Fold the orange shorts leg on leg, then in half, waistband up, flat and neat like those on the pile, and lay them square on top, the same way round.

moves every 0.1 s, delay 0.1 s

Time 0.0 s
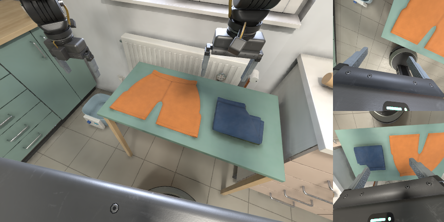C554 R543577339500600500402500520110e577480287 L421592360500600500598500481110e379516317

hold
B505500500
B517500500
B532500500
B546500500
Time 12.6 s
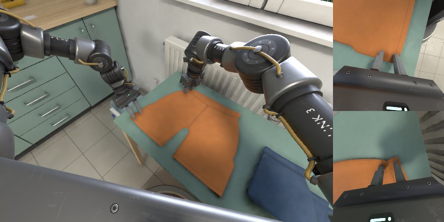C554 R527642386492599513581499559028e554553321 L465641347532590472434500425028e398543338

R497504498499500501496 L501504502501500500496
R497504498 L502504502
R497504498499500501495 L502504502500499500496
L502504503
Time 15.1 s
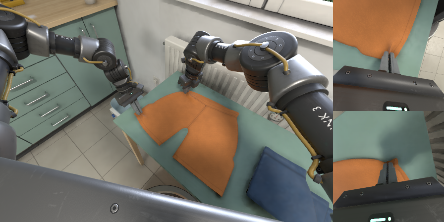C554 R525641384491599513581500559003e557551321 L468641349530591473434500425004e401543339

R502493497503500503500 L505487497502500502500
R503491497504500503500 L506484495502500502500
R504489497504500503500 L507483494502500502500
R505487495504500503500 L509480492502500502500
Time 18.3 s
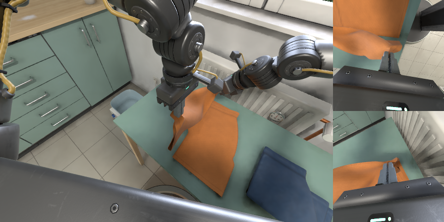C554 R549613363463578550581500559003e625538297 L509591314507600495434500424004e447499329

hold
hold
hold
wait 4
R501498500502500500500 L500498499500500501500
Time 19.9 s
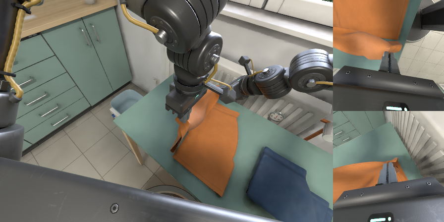C554 R554613360459571557581500559003e633543291 L513593309502600498434500425004e456498327

R511506491504500503500 L514509488502500502500
R511508490504500503500e515511482 L515511487
R511508490505500503500e515514482 L516512486
R511508490505500503500e515515480 L515513486
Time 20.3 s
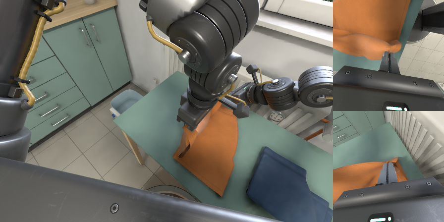C554 R558616356456566561581500559003e639548284 L519597304499600500434500425004e466499324

R511509490504500503500e514516480 L515514486
R510509491503500503500 L515515487
R509510491503500503500 L514515487
R509509492504500503500 L513513489
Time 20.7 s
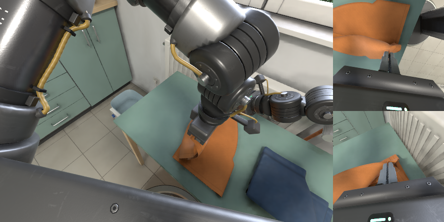C554 R563620352453560565581500559003e645554276 L526603298499600500434500425004e476503323

R508508493504500502500 L511512489
R507507494503500502500 L510511491
R506506495502500502500 L508510493
R503504498 L505506496
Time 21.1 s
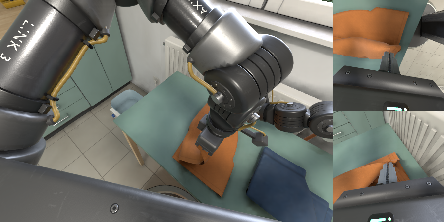C554 R566623349452556567581500559003e648560269 L531609294499600500434500425004e484507321

hold
hold
L499499500
hold
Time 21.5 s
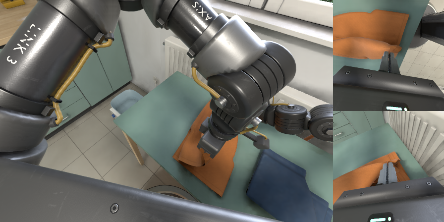C554 R566624348451555568581500559003e649561268 L532610293499600500434500425004e486509320

hold
hold
hold
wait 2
R498498501501498501500 L497499502500501501500
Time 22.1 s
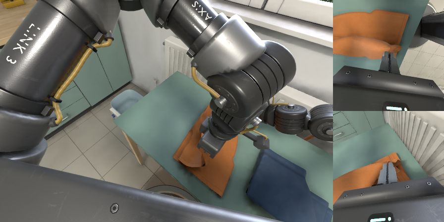C554 R566624348451555568581500559003e649561268 L532610293499600500434500425004e485509320

R496497503503497502500 L495497504501502502500
R495497504504496503500 L493496506501503503500
R495497504504495504500 L492496506501504503500
R494496505504494504500 L492496507502505503500
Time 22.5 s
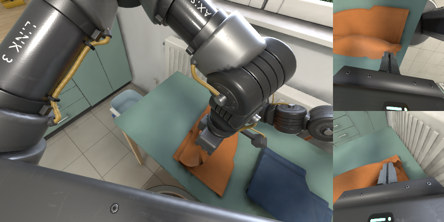C554 R565623350446551567578500563003e649563268 L529608295496600501432498427004e485508320

R494495505505493504500 L491495507502505504500
R493494505506493505500 L490494507502505504500
R493494506506493505500 L490494508502505504500
R493495507506492505500 L489494509502505504500
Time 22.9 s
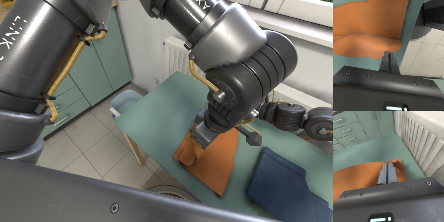C554 R562621352435541565571500571003e648566268 L525606299491599505426497433004e483504319

R492495506506492505500 L489493510502506504500
R492495506507492506500 L489493510502506505500
R492494506507492506500 L488492510502506505500
R493495506507492506500 L488492510503506505500e497489492
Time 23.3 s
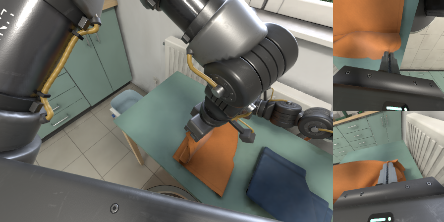C554 R559619355426531560563498578003e647568269 L521604302486599508422494438004e482502317

R492494507507492506500 L488492510502506505500e497489492
R492495506506491505500 L488492510502506505500
R493494506506491505500 L489491510502506505500
R492495506507492506500 L489491510503506505500
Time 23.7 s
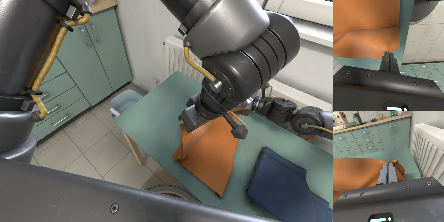C554 R555616358416518551551495586003e644572274 L515599307479597514416489446004e481496314

R493496506507492506500 L489492510503506504500
R493495505506492505500 L489492509502506504500
R494496505505493505500 L490492509501506504500
R493496505505494505500 L490492508502505504500
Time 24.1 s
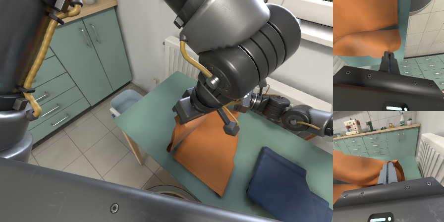C554 R553614360410508544543491590003e641576277 L511596311475595518413486452004e480494312

R494496505506494505500 L491492508502505504500
R495497504505494504500 L492493507502504504500
R496497504504494503500 L492494507501504503500
R496497503504495503500 L493494506501504503500
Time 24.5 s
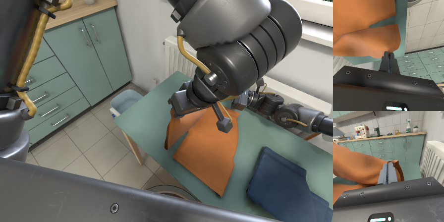C554 R551613362407499536535487593003e636580281 L508593314471593522411483458004e479491310

R496498502504496503500 L494495505501503502500
L497497502501502501500
hold
L500499500
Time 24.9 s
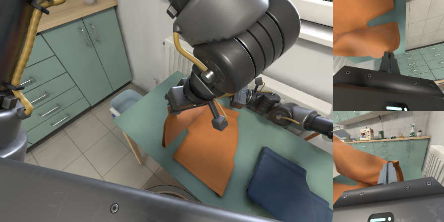C554 R550612362405495531531484594003e633583283 L506592316470592525410481461004e478489309

hold
hold
hold
hold
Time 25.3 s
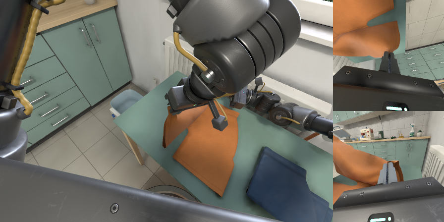C554 R550612362405495531532484594003e634583283 L506591316470592525410481461004e478489309

hold
hold
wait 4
R501500499 L501501499
R503501497 L502502497500499500500
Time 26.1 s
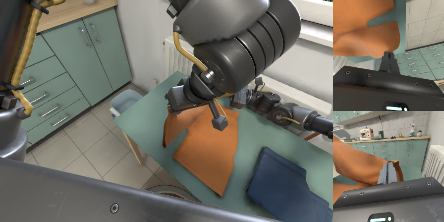C554 R550612362405495531532484594003e634583283 L506591316470592525410481461004e478489309

R505502496 L504502496
R506502495 L504502495499499499500
R506502494 L505503495
R506503494 L505504495499499498500
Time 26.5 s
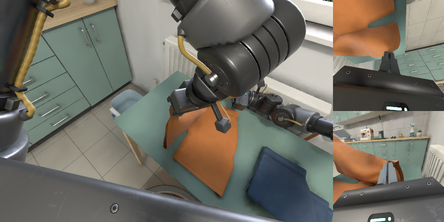C554 R552613360405495531532484593003e635583281 L508593314471593523410482460004e479490309

R507504493500499500500 L506505494499499498500
R508504493 L506505493498499498500
R508504493 L507506493498499498500
R509505493500500499500 L508507492498499498500
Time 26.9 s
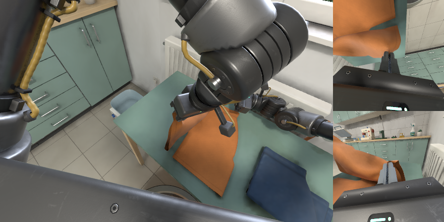C554 R555615358405495531531484594003e636583279 L510595312473594521410483459004e480492310

R509506492499500498500 L509508492498499498500e506505500
R509506492499500498500 L510509491497498497500e505505501
R510506492499500498500 L510509491497498497500e504507504
R510507492499500498500 L509510491497499497500
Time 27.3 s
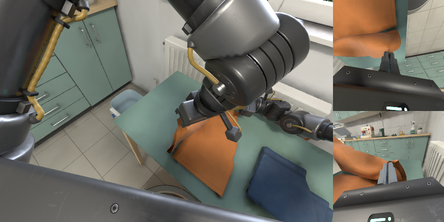C554 R559617355405497531531484594003e639582277 L514598308475595517411485457004e482494311

R509507492500500498500 L509511491497499497500
R509507491500500497500 L510511490497499497500
R509507492499499497500 L510511490497498498500
R509507492499499497500 L509511490498498498500
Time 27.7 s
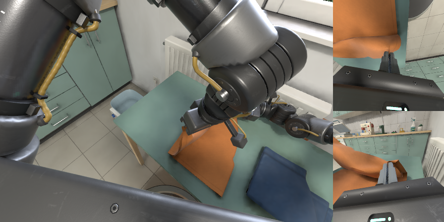C554 R563620351405501531530484594003e641581273 L518603304479597513411487456004e485498313

R509508493499500497500 L509511491498498497500
R507507493499500497500 L509511491498498497500
R506506494499500497500e503493499 L509511492497498497500
R507506495499500497500 L508511492497498497500
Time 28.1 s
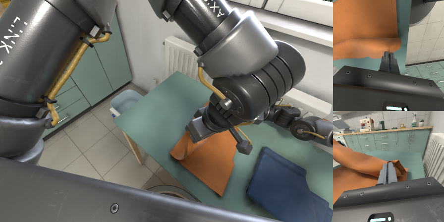C554 R566624348405506531529484594003e643579271 L522608300482598509412488453004e488503314

R507506496499500497500 L508510493498498497500
R505506496499500497500 L508510493498498497500
R504505496499500497500 L507508493498498498500
R504504497499500497500 L505507495499498498500
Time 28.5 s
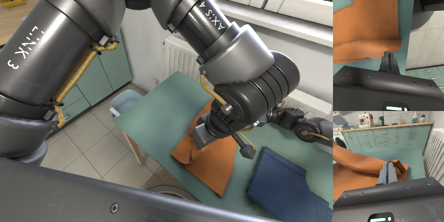C554 R569626346405510531529484594003e644577271 L526612297486599505413490451004e489507316

R502502498 L503504497
hold
hold
hold
R501500499 L500500500499500499500
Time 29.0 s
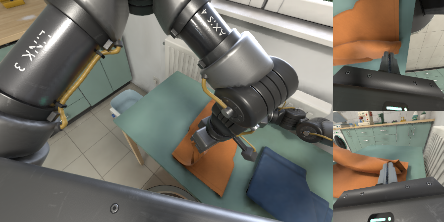C554 R570627346406512531529484595003e645576270 L527614296487599505414491450004e490509317

R502501498500500499500 L501501499499499499500
R503502497499500498500 L502502498499498499500
R504502497 L502502498499498499500
R505502497500500499500 L502501498499499498500
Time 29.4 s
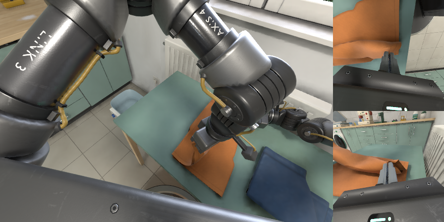C554 R571628345406514531528485595003e646575269 L528614296488599503415491448004e490510318

R504502498500500498500 L501501499499499498500
L501501499
hold
hold
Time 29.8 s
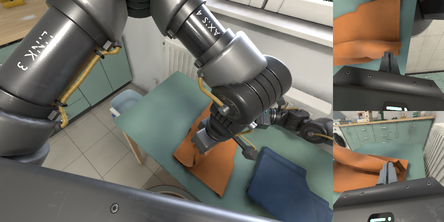C554 R572628344406516531528484595003e646574269 L528615295490599502415492447004e489511319

hold
hold
R499500500500500500514
hold
hold
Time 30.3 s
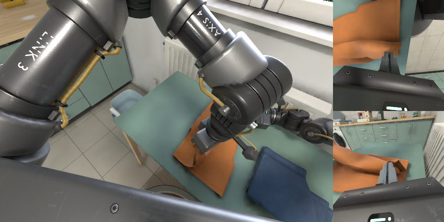C554 R572628344406516531528484595003e646574269 L528615295490599502415492447004e489511319

hold
R500499499500500500516
hold
R500500500
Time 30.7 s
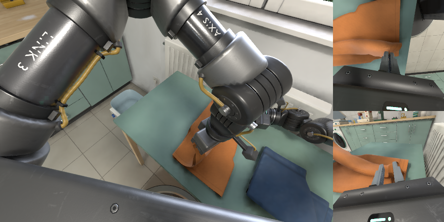C554 R572628344406516531528484595031e646574269 L528615295490599502415492447004e489511319

hold
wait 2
R501500498
R504500496499500500500
R507500494499500499500
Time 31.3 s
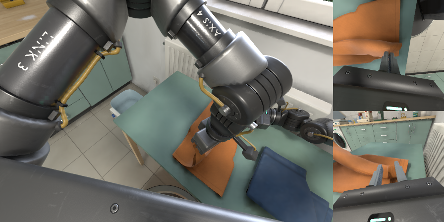C554 R572628344406516531528484595033e646574269 L528615295490599502415492447004e489511319

R509499492499501499500
R510499491499501498500
R511499490498501498500
R512498490498501497500
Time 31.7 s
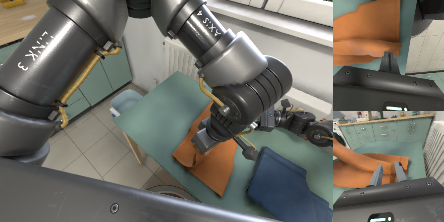C554 R576628340407518531529486595033e648572265 L528615295490599502415492447004e489511319

R512498489497502496500
R512496488497502495500
R511494488497502495500
R511492488496502494500
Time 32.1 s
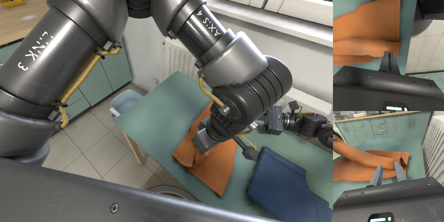C554 R581627336409524533531488594033e652567260 L528615295490599502415492447004e489511319

R511491488495503494500
R510490489495503493500
R508489489495503493500
R506487491495503493500
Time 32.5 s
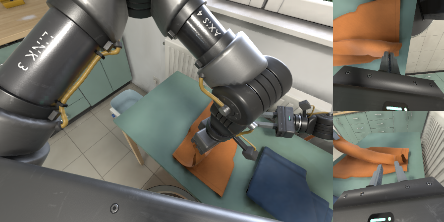C554 R586624331413534535534491594033e655560252 L528615295490599502415492447004e489511319

R505487491494504493500
R504487493495503493500
R503488494495502494500
R502491496496502495500
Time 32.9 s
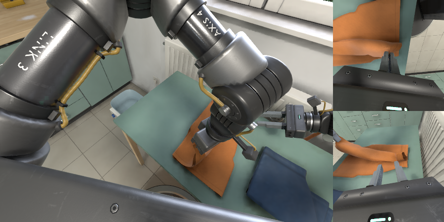C554 R588618327419545536538494592033e657554245 L528615295490599502415492447004e489511319

hold
hold
hold
R500498497499501498500
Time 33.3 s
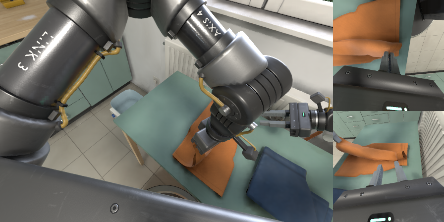C554 R589616326421550536539496592033e657551244 L528615295490599502415492447004e489511319

R500495494497502496503
R500493491496503494500
R501493490495503492503
R501493489494503491500
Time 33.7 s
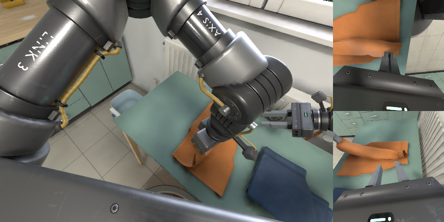C554 R589615324425555536542497591036e658550241 L528615295490599502415492447004e489511319

R501492489494503491500
R500492488493504491500
R500492486493504490504
R501492485493504489500
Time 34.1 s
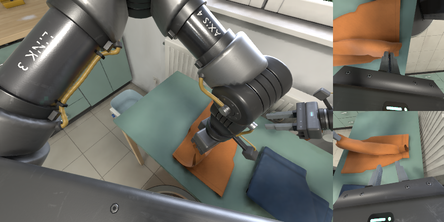C554 R589611319435568535546499589037e658546238 L528615295490599502415492447004e489511319

R501493486492504489500
R501493486492505489500
R501493485492505489503
R501494484492504489500
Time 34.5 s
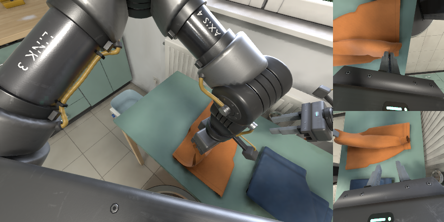C554 R590608313449580531552501585041e657542239 L528615295490599502415492447004e489511319

R501494485492504489500
R502495485492504489500
R501496486493504489504
R501496486493504490500
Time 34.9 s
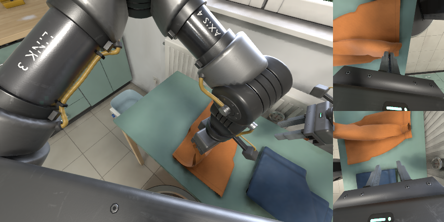C554 R591606307464590524558501582044e656535244 L528615295490599502415492447004e489511319

R502496487493504491500
R502497488494504491500
R501498489494503492500
R500498490495503493500
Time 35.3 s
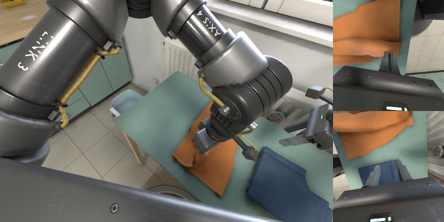C554 R591604301479596517563500578048e653528250 L528615295490599502415492447004e489511319

R500498492496502494500
R500499495
R500500498499500499500
hold
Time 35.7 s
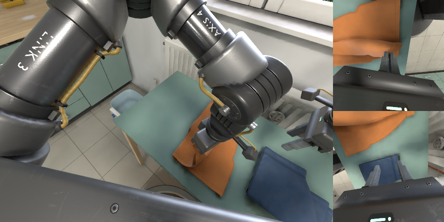C554 R592604298487598512565499576048e650523255 L528615295490599502415492447004e489511319

hold
hold
R500499502 L499500501 B499500500
R501499503 L500500503 B497500500
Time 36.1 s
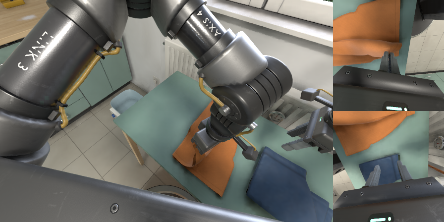C554 R592604298487598512565500576048e650523255 L528615295490599502415492447004e489511319

R501500504 L501500505 B495500500
R501500506 L501499506 B494500500
R501500508 L501499507 B492500499
R501500510 L501500510 B490500499
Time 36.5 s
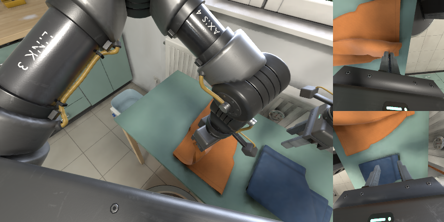C554 R592604300487598512565500576048e649523256 L529615298490599502415492447004e489511320

R502499510 L502500511e499498500 B489500499
R502499512 L502499512 B487500500
R502500514 L503499513 B486500500
R503500515 L503500515 B485500500
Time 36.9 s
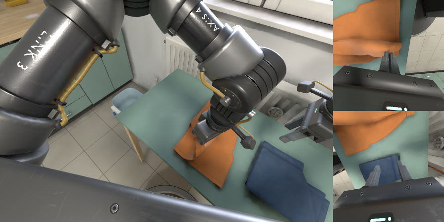C554 R593604305487598512565500576048e649523259 L529615303490599502415492447004e488511320

R503499515 L503500515 B485500499
R503500515 L503500516 B484500499
R503500515 L503500516 B483500500
R503500516 L502500515 B483500500
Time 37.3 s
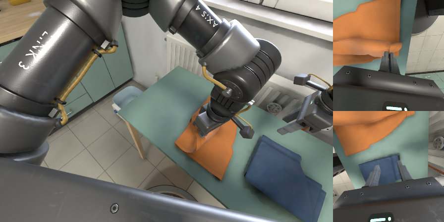C555 R594604311487598512565500576048e647523263 L531615309490599502415492447004e487511322

R503499516 L503500515 B484500500
R503499516e494496508 L503500516 B484500500
R503500516 L503500516 B484500500
R502500514 L502499514 B485500500
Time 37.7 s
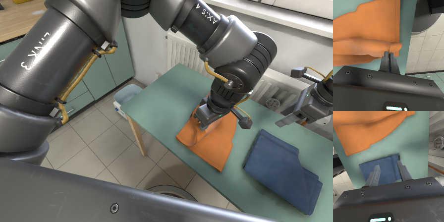C555 R596604318487598511565500576048e645523266 L532615316490599502415492447004e486512322

R502500513 L502499513 B486500500
R502500512 L502500512 B488500500
R502500511 L502501511 B489500500
R502500509 L502500510 B491500500
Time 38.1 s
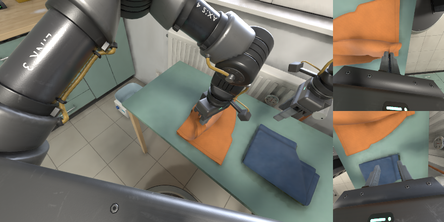C554 R597604324487598512565500576048e643522269 L533615322490599502415492447004e486513322

R501500507 L502499508 B492500500
R501500506 L501499506 B494500500
R501500505 L500500504 B495500501
R500499503
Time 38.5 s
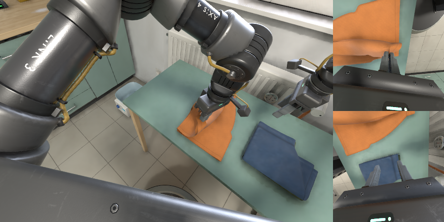C554 R598604327487598512565500576048e643522271 L534615324490599502415492447004e486513323

R499499502 L499500501
L500500501 B500500499
R499500501 L500500501 B500500498
R499500501 L499500500 B500500496
